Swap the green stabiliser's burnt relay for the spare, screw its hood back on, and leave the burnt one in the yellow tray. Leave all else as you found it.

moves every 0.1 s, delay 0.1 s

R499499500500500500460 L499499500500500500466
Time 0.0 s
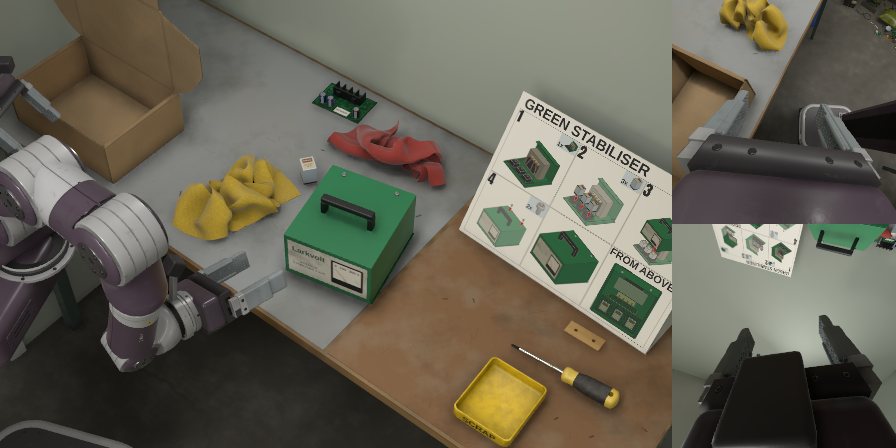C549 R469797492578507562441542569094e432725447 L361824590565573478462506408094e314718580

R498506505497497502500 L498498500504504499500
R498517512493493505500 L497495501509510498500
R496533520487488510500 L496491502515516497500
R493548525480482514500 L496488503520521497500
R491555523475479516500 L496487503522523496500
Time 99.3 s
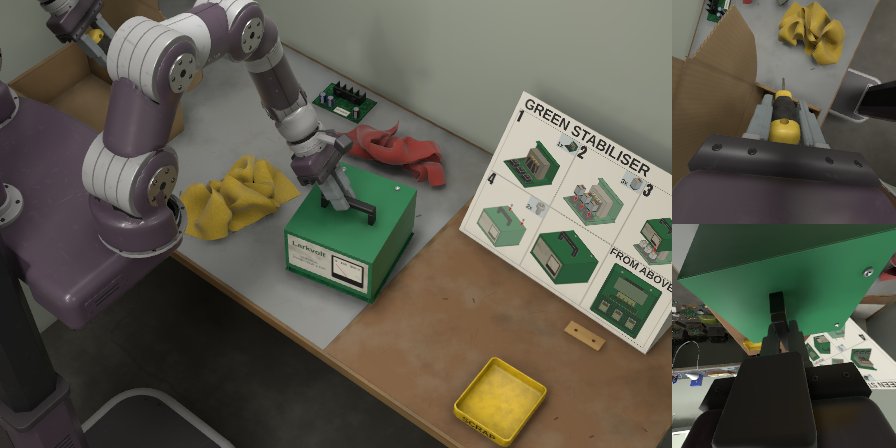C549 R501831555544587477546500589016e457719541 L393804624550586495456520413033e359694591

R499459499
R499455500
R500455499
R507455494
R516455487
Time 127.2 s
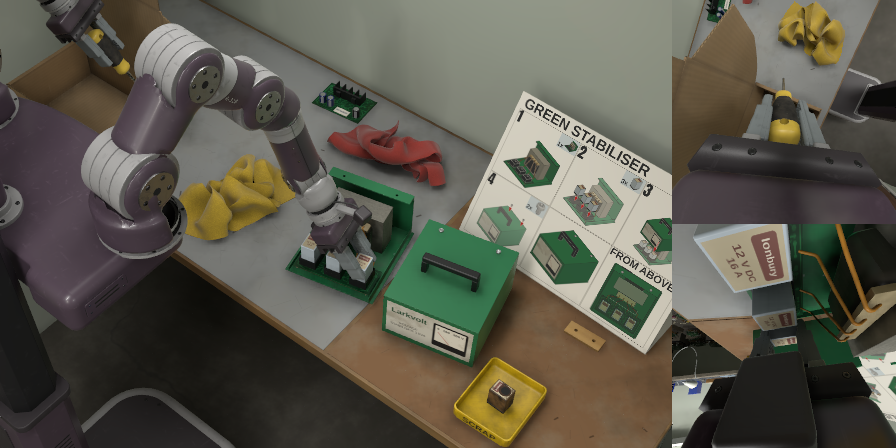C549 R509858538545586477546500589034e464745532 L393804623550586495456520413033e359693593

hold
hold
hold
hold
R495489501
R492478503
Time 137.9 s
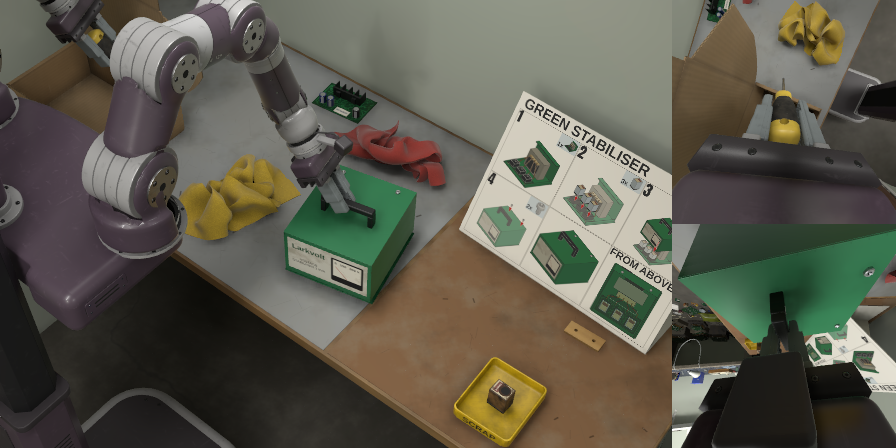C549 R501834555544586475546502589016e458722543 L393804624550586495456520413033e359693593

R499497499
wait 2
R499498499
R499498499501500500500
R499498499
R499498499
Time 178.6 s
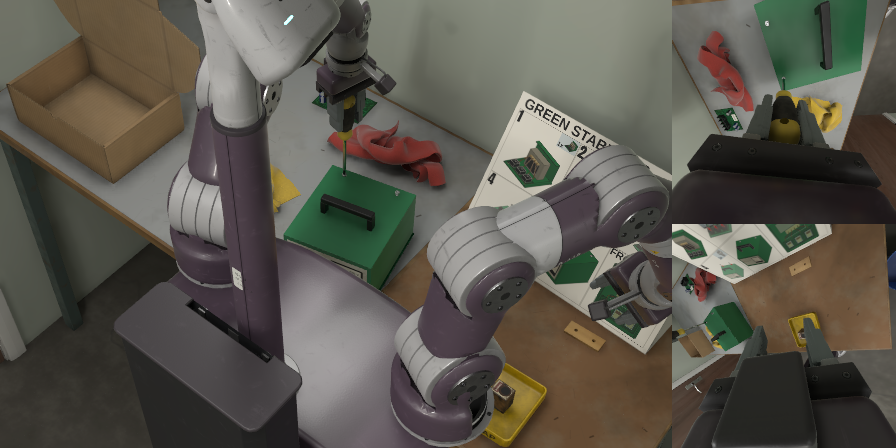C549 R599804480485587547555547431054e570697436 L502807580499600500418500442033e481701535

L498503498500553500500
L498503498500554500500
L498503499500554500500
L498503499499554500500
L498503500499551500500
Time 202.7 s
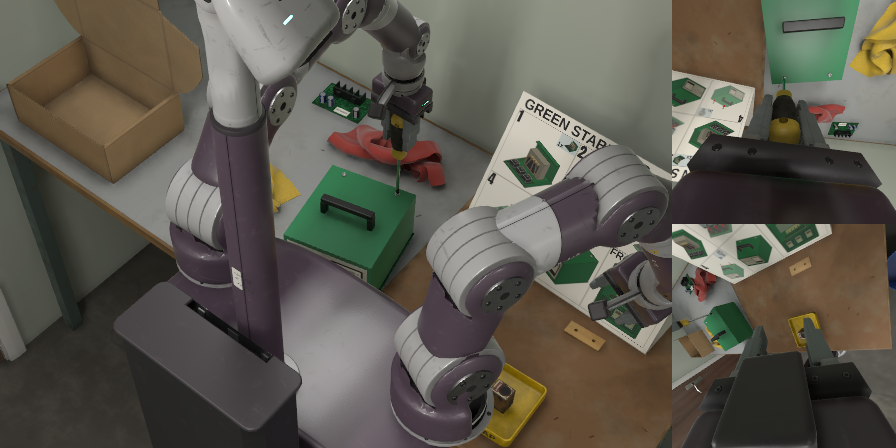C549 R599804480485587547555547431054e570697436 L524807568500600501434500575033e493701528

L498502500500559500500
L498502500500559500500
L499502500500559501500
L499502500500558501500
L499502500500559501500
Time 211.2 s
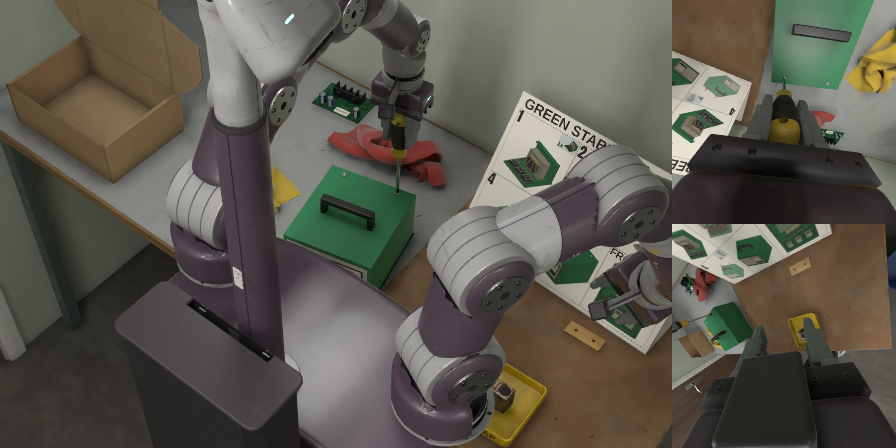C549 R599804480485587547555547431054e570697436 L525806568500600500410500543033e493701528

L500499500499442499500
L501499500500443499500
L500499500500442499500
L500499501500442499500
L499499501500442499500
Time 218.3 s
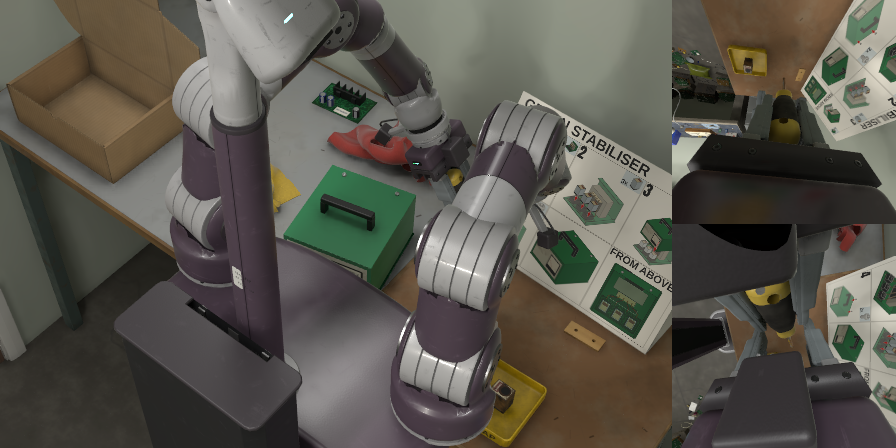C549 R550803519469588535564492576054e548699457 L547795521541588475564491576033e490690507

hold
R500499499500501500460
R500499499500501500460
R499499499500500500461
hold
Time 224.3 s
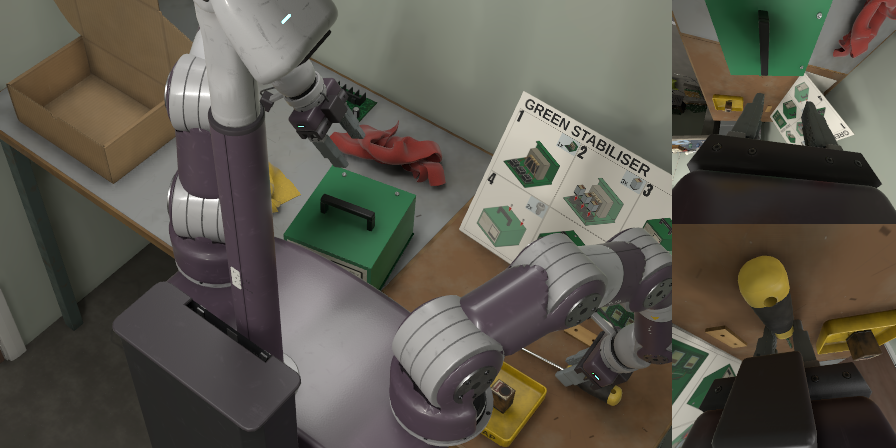C549 R595868488460587530439499421026e593755456 L503804559549587493548479586054e466696526

R499503500501500499527
hold
hold
hold
hold
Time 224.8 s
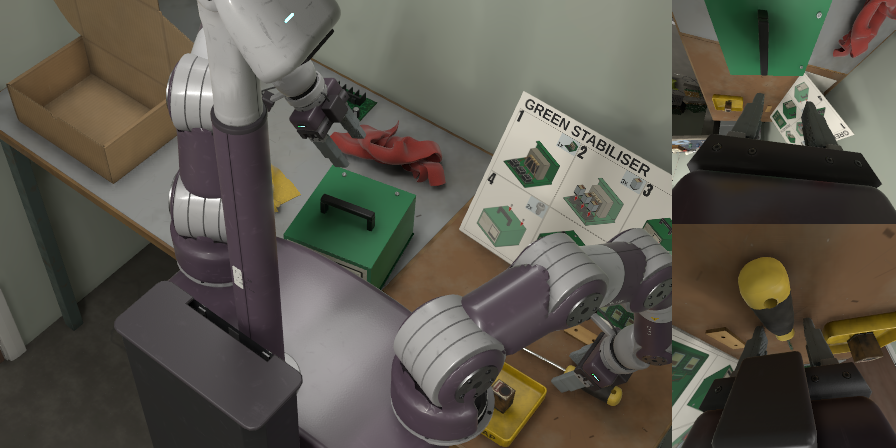C549 R595869489460587530439500421053e593755456 L504804559549587493548480586054e466696526

hold
hold
R504488495
R510475491
R514462489
R514454488
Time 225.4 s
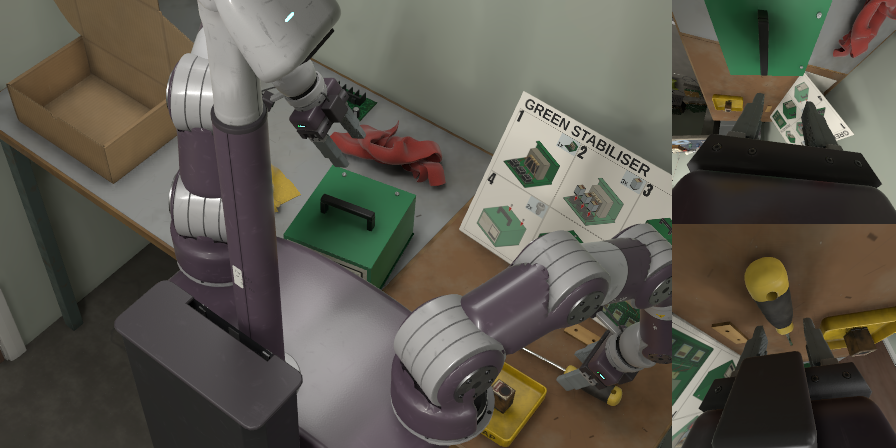C549 R597864487461587531439500421053e595751454 L504804559549587493548480586054e466696526

R511449489
R508448492 L499499499
R505456495
R503468497
R501482498
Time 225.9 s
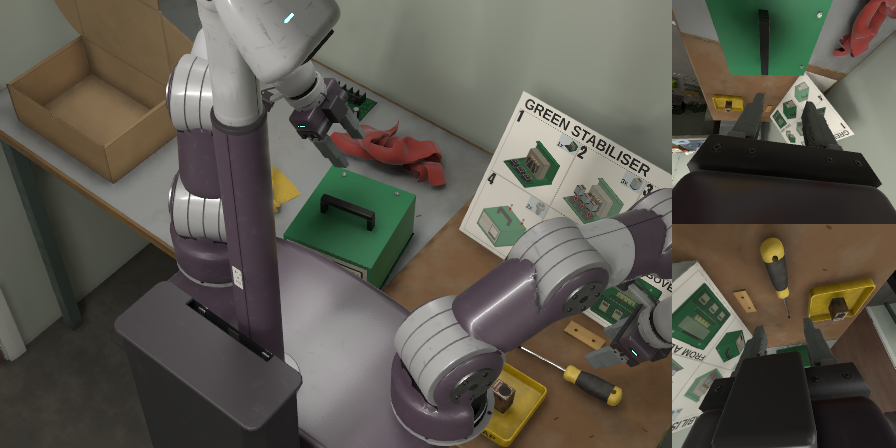C549 R603839482461587531438501421053e595728449 L503804559549587493548480586054e466696526

hold
hold
hold
hold
hold
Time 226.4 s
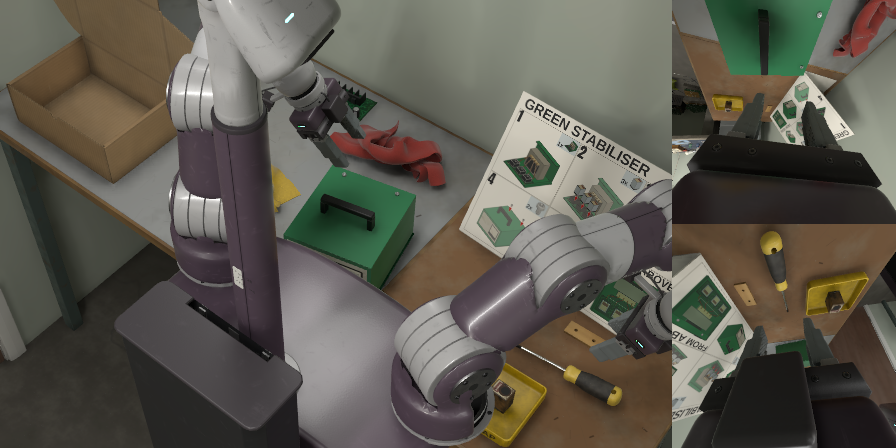C549 R604835482461587531439500421053e595724449 L504804559549587493548480586054e466696526

hold
hold
hold
hold
hold
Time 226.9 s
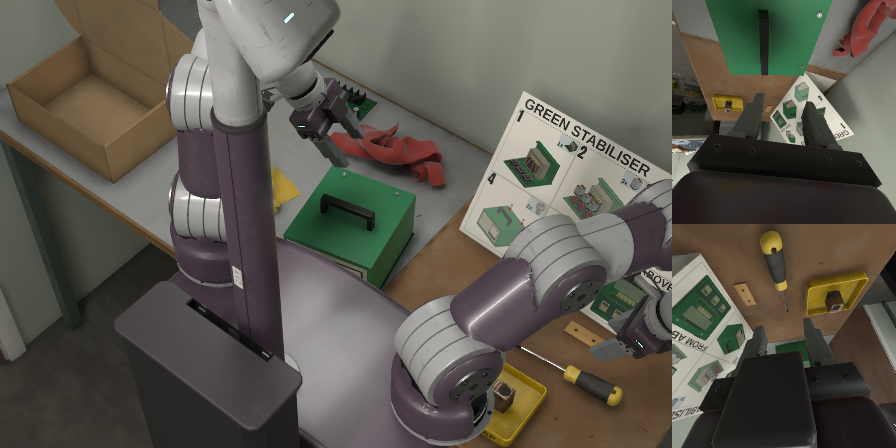C549 R603835482461587531439500421053e595724449 L503804559549587493548480586054e466696526

done
